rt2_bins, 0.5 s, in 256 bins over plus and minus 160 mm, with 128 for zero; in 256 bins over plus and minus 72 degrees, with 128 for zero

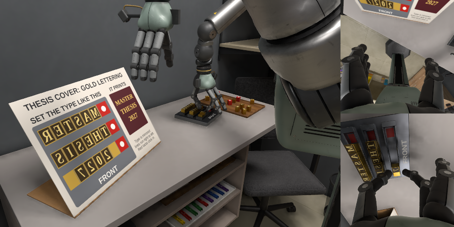R 398 -391 919, -6 -1 -100, -97 23 6, 23, tips 0 -21 145, 23 87 141, 0 19 146, -23 86 141. L 408 52 1179, 0 0 -100, 0 -100 0, 126, tips 0 76 145, 23 -74 147, 0 -74 147, -23 -74 147. Base. Camera 147 613 1316, 35 -85 -39, -92 -38 1

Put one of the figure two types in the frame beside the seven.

0 98 74 132 128 128 64 208 128 128 128 128 134 123 128 128 128 128 135 122 128 128 128 128 128 128 0 128 128 128 128 128 128 128 128 128 128 128 128 128 128 128
